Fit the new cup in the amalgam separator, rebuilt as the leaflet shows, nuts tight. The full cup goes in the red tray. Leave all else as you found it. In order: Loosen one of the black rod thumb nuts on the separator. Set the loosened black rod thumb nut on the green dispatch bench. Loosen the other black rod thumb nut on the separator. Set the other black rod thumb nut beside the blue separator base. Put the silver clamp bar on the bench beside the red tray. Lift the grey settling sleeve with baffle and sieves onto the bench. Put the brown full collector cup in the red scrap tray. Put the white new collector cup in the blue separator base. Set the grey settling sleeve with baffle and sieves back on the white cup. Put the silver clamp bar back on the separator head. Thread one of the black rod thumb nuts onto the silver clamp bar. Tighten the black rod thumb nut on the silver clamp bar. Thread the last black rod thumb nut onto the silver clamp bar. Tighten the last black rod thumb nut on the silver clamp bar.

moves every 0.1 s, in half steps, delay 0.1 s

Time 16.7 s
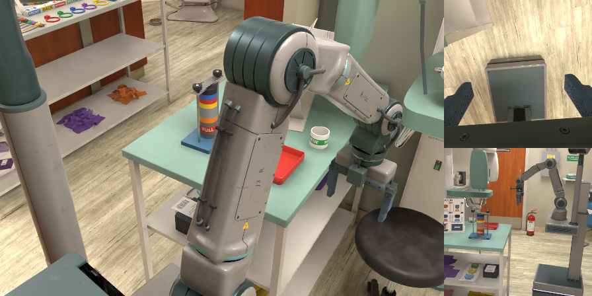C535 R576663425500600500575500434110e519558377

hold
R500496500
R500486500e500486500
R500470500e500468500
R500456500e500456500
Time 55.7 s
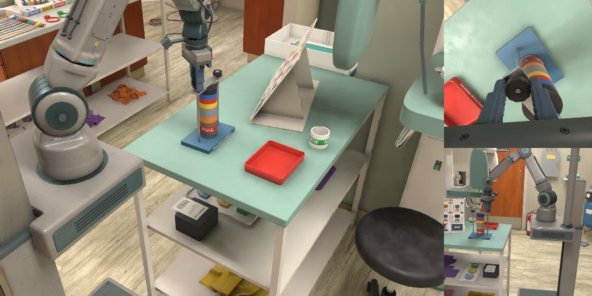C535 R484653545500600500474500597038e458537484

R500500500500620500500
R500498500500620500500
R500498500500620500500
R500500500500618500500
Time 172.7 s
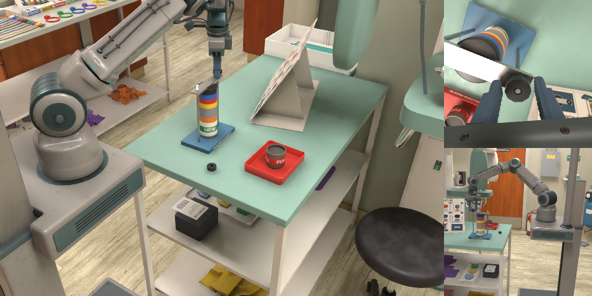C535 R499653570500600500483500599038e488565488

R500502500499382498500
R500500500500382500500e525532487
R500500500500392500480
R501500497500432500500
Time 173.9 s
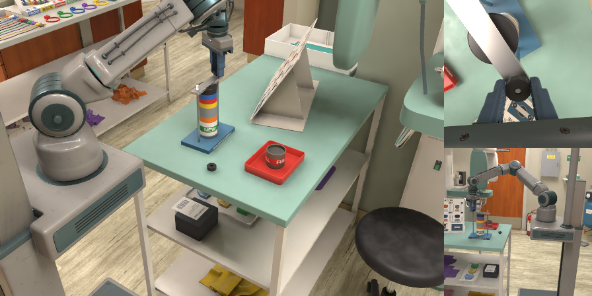C535 R499653570500600500466500594028e489567487

R500502500500620500500e477474512
R500502500500618500500
R500502500500618500500
R500502500502618499500
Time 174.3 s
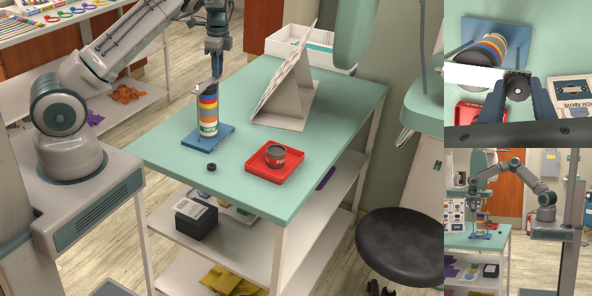C535 R499653570500600499550501587028e483561491

R500502500502618499500e473478514
R500502500502618499500
R499502498500620500500
R499502498500620500500
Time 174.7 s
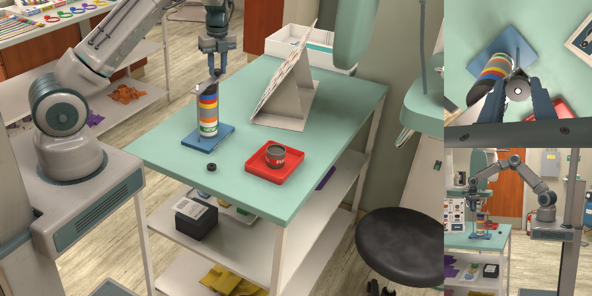C535 R499653570500600500596500528028e479557493

R499502498500618500500
R499502498500618500500e473486518
R497502499500618500500
R497502499500618500500
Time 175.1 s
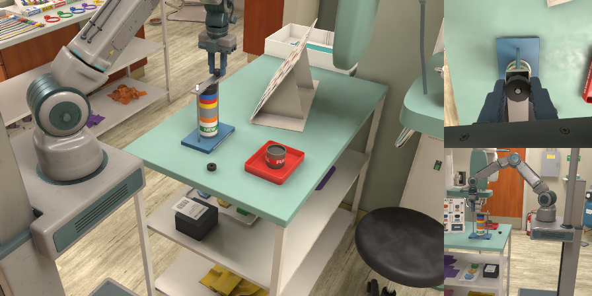C535 R499653570500600500577500436028e471553498

R497502499500618500500
R497502499500620500500
R499504498500620500500e474492520
R499504498500618500500
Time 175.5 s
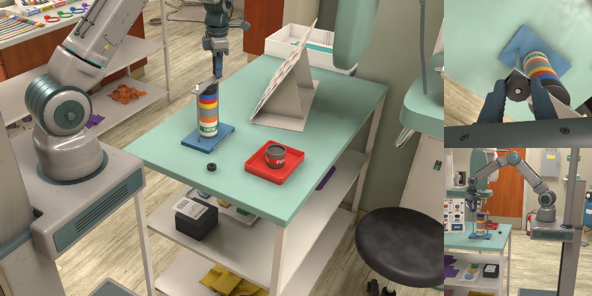C535 R499653570500600500500500400028e464550503

R499504498500618500500
R497504499500618500500
R497504499500618500500
R497504499500618500500e476498519
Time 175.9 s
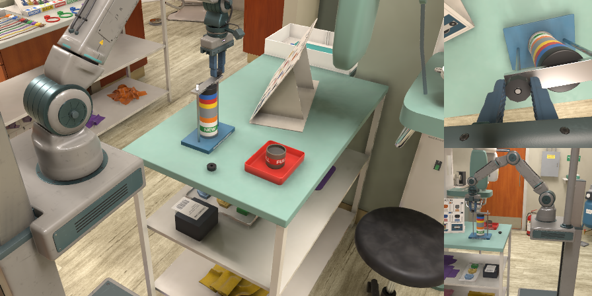C535 R499653570500600500424500436028e458549507

R497504499500610500500
R497504499500570500500
R497504499499528498500
hold
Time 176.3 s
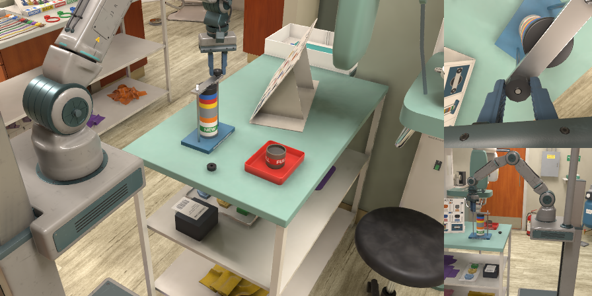C535 R499653570500600500401500484028e454549510

hold
R500500500500500500500
hold
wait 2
R500502500500448500510
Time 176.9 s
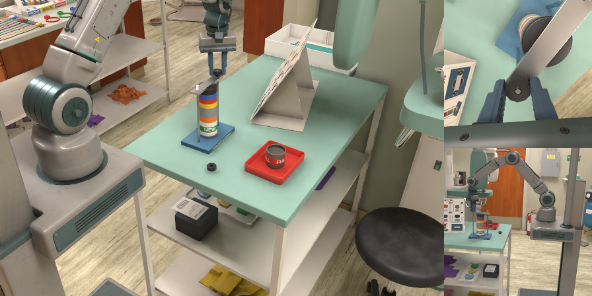C535 R499653570500600500401500485028e454549510

R497502499500400500500
R497504499500380500500
R500500500499380498500
R500500500499382498500
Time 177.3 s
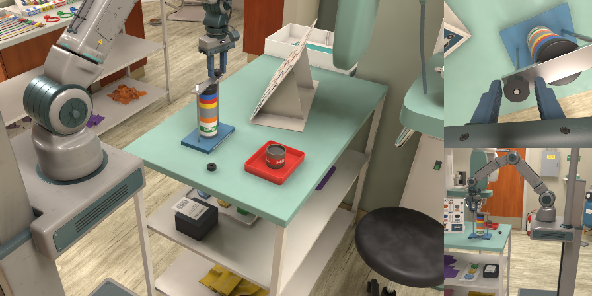C535 R499654570500600500442500419038e459549506

R500500500500382500500e535506476
R500500500498382501500
R502498499500382500500
R500500500500382500500
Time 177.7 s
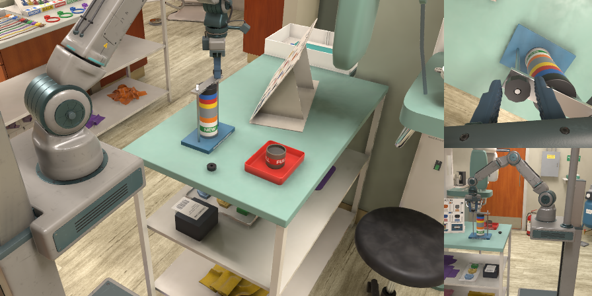C535 R499653570500600500524500403038e466551502

R500500500498382501500
R500500500498382501500e534516479
R500500500500380500500
R501500497500380500500
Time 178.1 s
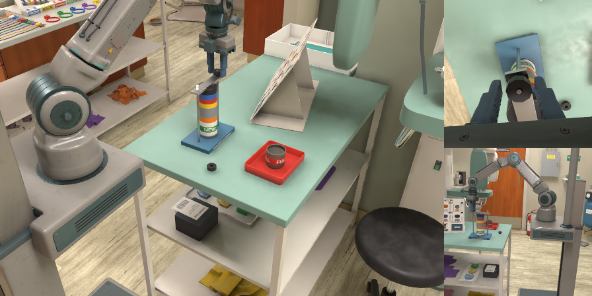C535 R499654570500600500590500456038e472553497

R500500500500382500500
R501500502500382500500
R500500500500382500500e533522479
R500498500500382500500
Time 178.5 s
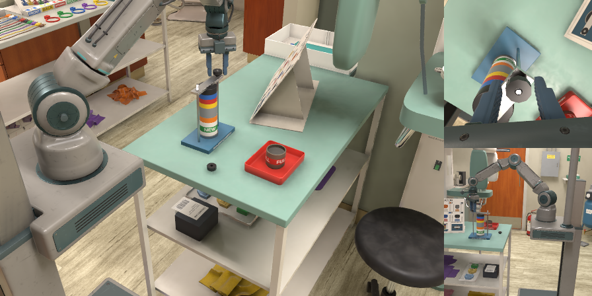C535 R499653570500600500595500531038e477556494

R499500498498382501500
R500500500499382498500e532526482
R500500500500382500500
R500500500500382500500
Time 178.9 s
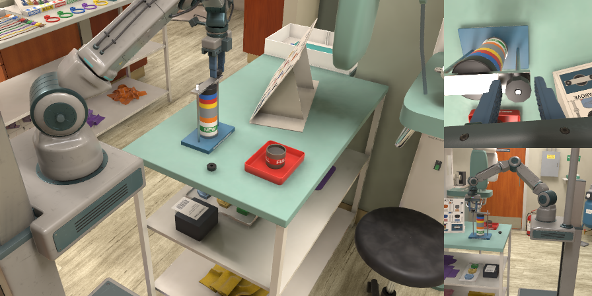C535 R499653570500600500528500596038e485562489

R500500500500382500500
R498500501500380500500e529530486
R500500500500380500500
R502502499500382500500
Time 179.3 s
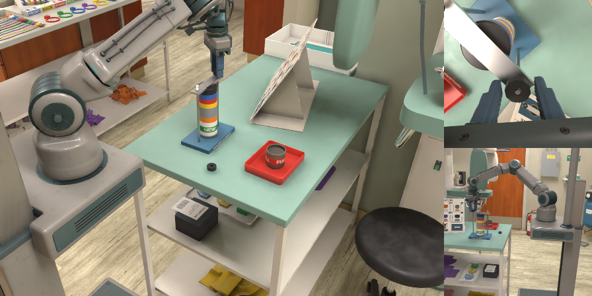C535 R499653570500600500453500588038e489567487

R500502500500390500480e521530489
R500500500500430500500
R500500500500474500500
hold
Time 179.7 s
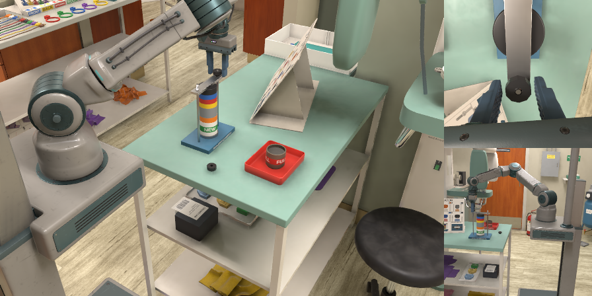C535 R499653570500600500410500543028e494572485

hold
hold
R500500500500508500500
R500500500500546500500
R500500500500588500500
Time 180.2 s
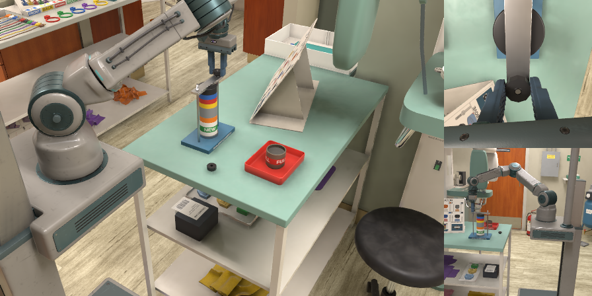C535 R499653570500600500411500545028e494572485

R500500500500608500500e481474511
R500500500500612500500
R500500500500612500500
R498500501500612500500e477476512
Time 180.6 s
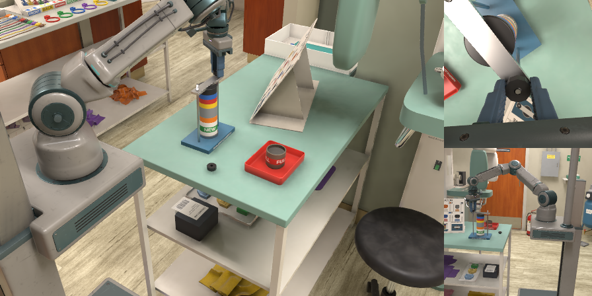C535 R499653570500600500472500596028e488565488

R498500501500612500500
R498500501500612500500
R500500500500612500500
R499500498500612500500
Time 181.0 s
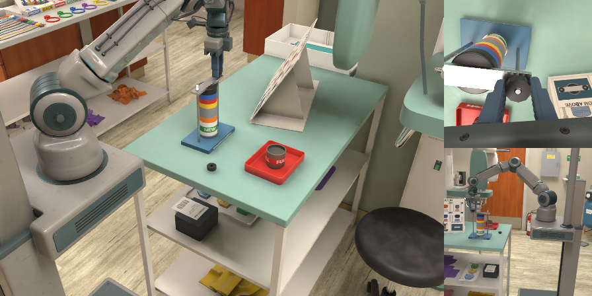C535 R499653570500600500551500586028e483560491

R499500498500612500500e474480516
R497500499500612500500
R498500501500612500500
R498500501500612500500
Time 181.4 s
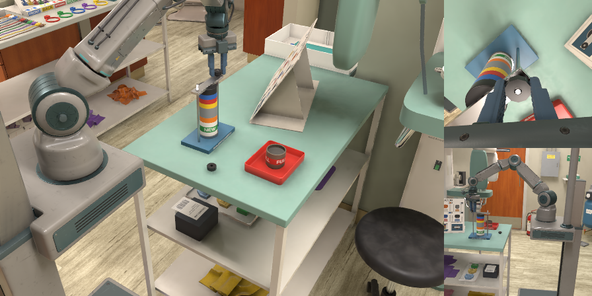C535 R499653570500600500598500521028e476556495

R498500501500612500500
R497500499500612500500e474486516
R497500499500612500500
R497500499500612500500
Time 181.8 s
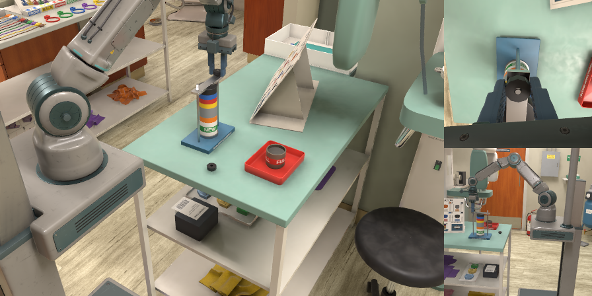C535 R499653570500600500582500442028e470553498

R497500499500612500500
R497500499500612500500
R497500499500612500500e477492517
R497500499500612500500
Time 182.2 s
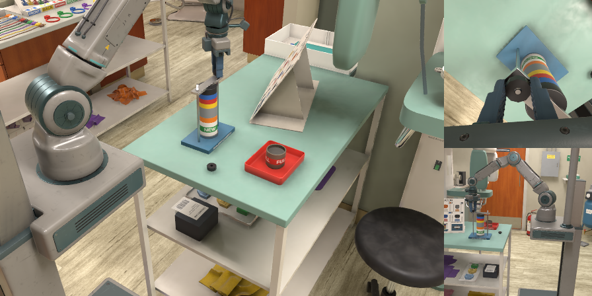C535 R499654570500600500513500401028e464550503

R497500499500612500500
R497500499502612499500
R497500499502612499500
R497500499502612499500
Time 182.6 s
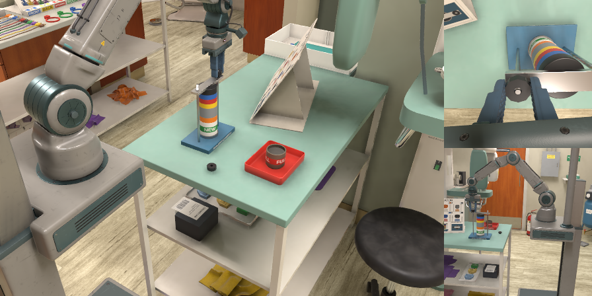C535 R499654570500600500436500423028e458549507

R497500499500612500500
R497500499500604500500e478500516
R497500499500566500500
R497500499500526500500
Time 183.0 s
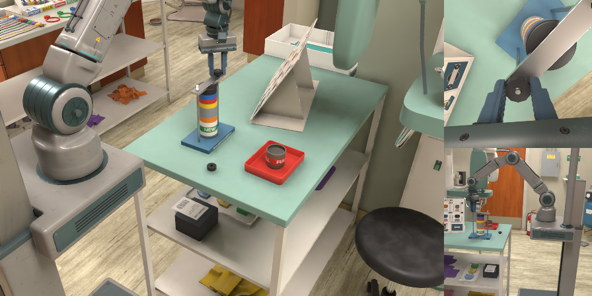C535 R499654570500600500401500489028e454549510

hold
hold
R497500499500452500510
R497500499500406500500
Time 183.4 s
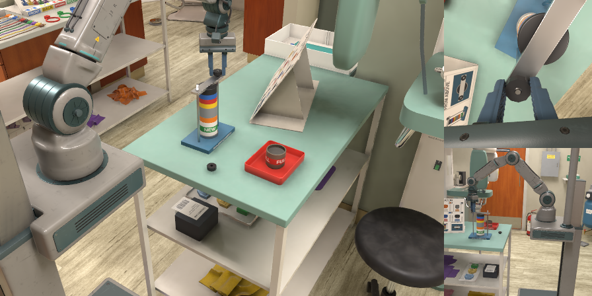C535 R499654570500600500400500491031e454549510

R502500499500388500500
R502500499500388500500
R500500500500388500500e532504478
R500500500500388500500
